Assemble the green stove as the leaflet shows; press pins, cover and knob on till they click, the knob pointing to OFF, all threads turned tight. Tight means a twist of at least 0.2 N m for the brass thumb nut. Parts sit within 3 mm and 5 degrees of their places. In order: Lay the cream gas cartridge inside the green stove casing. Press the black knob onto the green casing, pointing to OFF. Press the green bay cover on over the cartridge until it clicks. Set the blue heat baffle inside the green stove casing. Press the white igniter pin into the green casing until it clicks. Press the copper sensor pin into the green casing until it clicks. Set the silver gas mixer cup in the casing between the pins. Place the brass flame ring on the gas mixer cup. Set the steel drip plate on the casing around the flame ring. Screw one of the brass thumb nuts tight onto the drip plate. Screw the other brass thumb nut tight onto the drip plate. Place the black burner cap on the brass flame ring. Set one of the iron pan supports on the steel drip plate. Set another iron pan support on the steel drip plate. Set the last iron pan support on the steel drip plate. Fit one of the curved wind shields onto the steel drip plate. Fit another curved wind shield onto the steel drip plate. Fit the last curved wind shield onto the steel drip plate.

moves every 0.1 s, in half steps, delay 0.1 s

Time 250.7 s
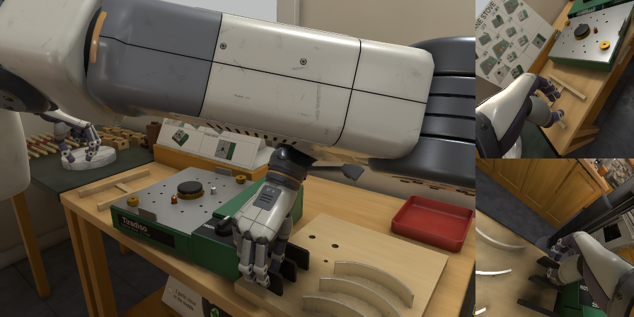C520 R510587358498600498434497425020t515529625i524565625m506564625r490540566l479539559e538514306 L401565446500600499406500465024t515472624i524433625m506433625r490460566l478461560e297499432

hold
Rt500506500i500496500m500495500
hold
Rt500506500i500495500m500495500
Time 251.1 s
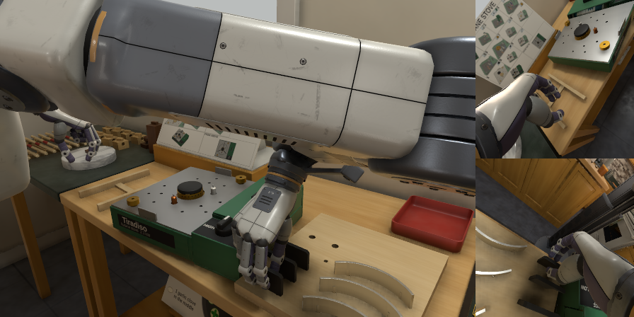C520 R510587358498600498434497425016t515532625i524563625m506562625r490540566l479539559e538513306 L401565446500600499406500465024t515472624i524433625m506433625r490460566l478461560e297499432

Rt500506500i500495500m500495500
Rt500505500i500495500m500495500
Rt500505500i499495500m500495500
Rt500500499i499495500m500499499
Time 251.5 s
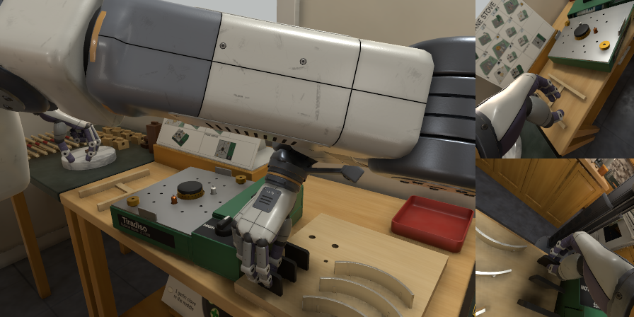C520 R510587358498600498434497425005t515537625i524557625m506557626r490540566l479539559e538513306 L401565446500600499406500465024t515472624i524433625m506433625r490460566l478461560e297499432

Rt500506498i499499499m500498498
Rt501515495i499496498m499495497r500500498l500500499
Rt502522492i499494497m499491496r500500497l501500497
Rt502523491i498491496m499490495
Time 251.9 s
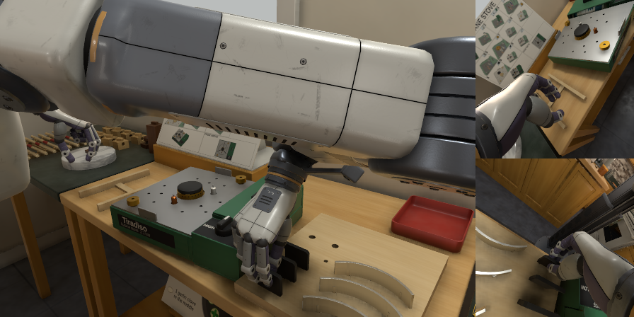C520 R510587358498600498434497425003t515539625i524556625m506556625r490540565l479539559e538513306 L401565446500600499406500465024t515472624i524433625m506433625r490460566l478461560e297499432

Rt502521492i498490496m499489495r500500497l501501497
R500496500r500500497l501500497
R500474500
R500446500r500501497l500500498
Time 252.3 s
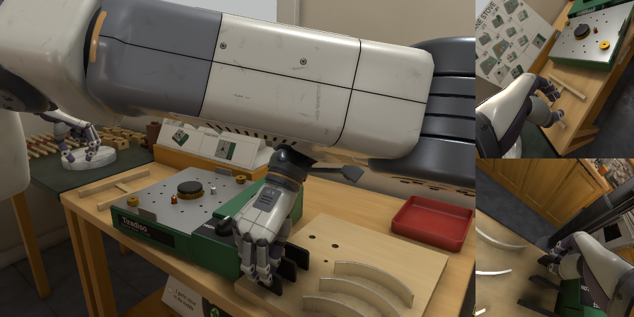C520 R510586358498600498434497425002t515539625i524556625m505556625r490540561l479539555e538513306 L401565446500600499406500465024t515472624i524433625m506433625r490460566l478461560e297499432

R499414501
R497398506r500501497l500501498
R483398526499506499500
R468412553499512499500
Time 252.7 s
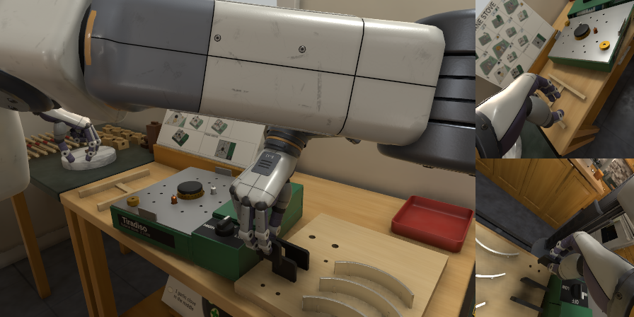C520 R510570359498600498433497425002t515539625i524556625m505556625r490541558l479540553e539509304 L401565446500600499406500465024t515472624i524433625m506433625r490460566l478461560e297499432

R450446582499520501500r500501498l500501499
R440476604499524501500
R432496612500526500500e498542607
R430500614500526500500e492534608
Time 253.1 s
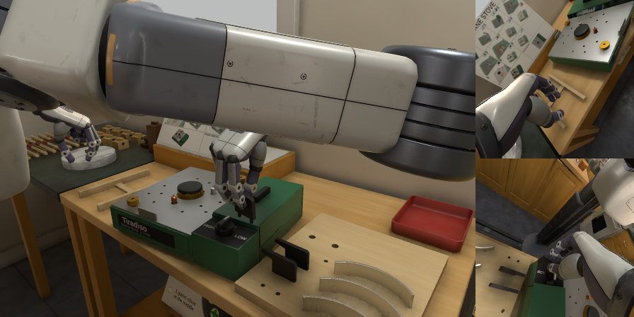C520 R500560375498600497424497435002t515539625i524556625m505556625r490542556l478541551e539513316 L401565446500600499406500465024t515472624i524433625m506433625r490460566l478461560e297499432

R432500612501526501500
R433504611501526501500
R439516602503524500500
R444532591501522499500
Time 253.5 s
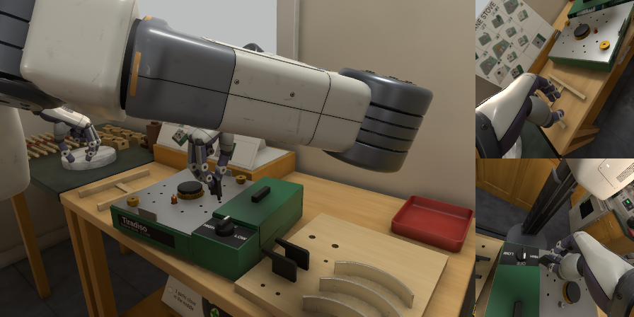C520 R485561399498600498413497451002t515539625i524556625m505556625r490542556l478541551e535521342 L401565446500600499406500465024t515472624i524433625m506433625r490460566l478461560e297499432

R464548560
R483556528501506501500
R497540506
R501518499
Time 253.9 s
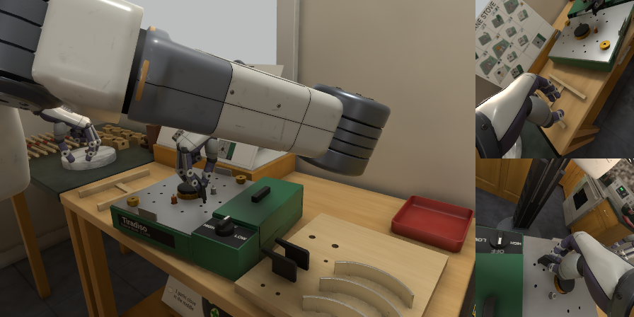C520 R480569407497600498410497456002t515539625i524556625m505556625r490542556l478541551e532526349 L400565447500600499406500465024t515472624i524433625m506433625r490460566l478461560e297499432

R501502499501500499500
hold
hold
R500502500
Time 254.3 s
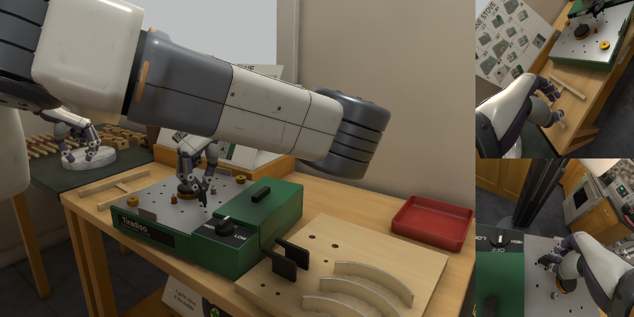C520 R480570407498600498410497456002t515539625i524556625m505556625r490542556l478541551e531527348 L401565446500600499406500465024t515472624i524433625m506433625r490460566l478461560e297499432

R501504499500498503500
R504506499500496503500
R504506499500496503500
R503506500500496503500t501521492m500490496r500501499l500501499
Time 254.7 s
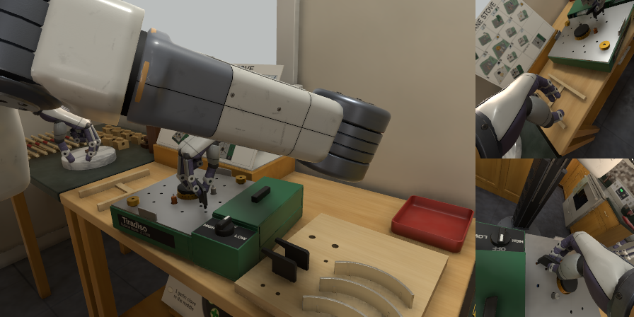C520 R480571407496600498411496455002t515539625i524556625m505556625r490542556l478541551e531527348 L401565446500600499406500465024t515472624i524433625m506433625r490460566l478461560e297499432

R500508500
R500510500
R500512500
R500510500
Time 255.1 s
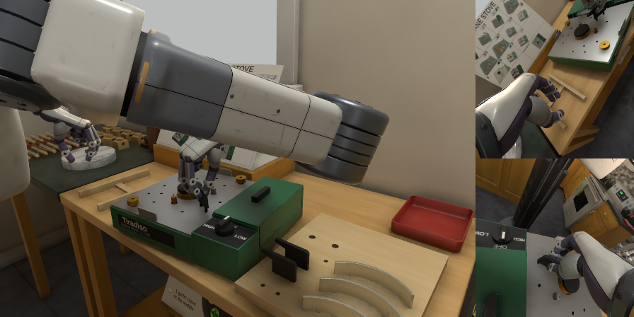C520 R480573407495600498411495454002t515539625i524556625m506556626r490543555l478542550e531528348 L401565446500600499406500465024t515472624i524433625m506433625r490460566l478461560e297499432

R500510500
R500510500
R500510500
R500508500
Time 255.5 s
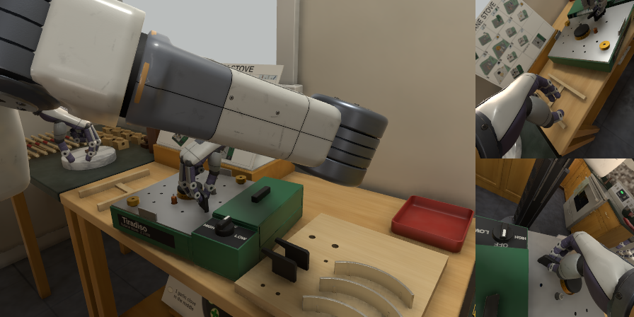C520 R480575407495600498411495454002t515539625i524556625m506556626r490543555l478542550e531529348 L401565446500600499406500465024t515472624i524433625m506433625r490460566l478461560e297499432

hold
hold
R500500500
hold
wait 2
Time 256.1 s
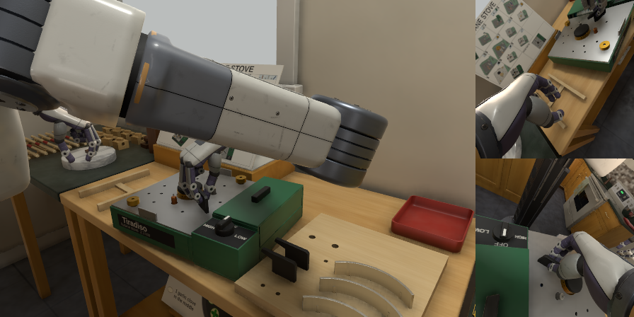C520 R480575407495600498411495454001t515539625i524556625m506556626r490543555l478542550e531529348 L401565446500600499406500465024t515472624i524433625m506433625r490460566l478461560e297499432

Rt500513496i499494498m500494497
Rt500502500i500499500m500499500 L499500499
Rt500498500i500502500m500502500
Rt500497500i500504500m500504500
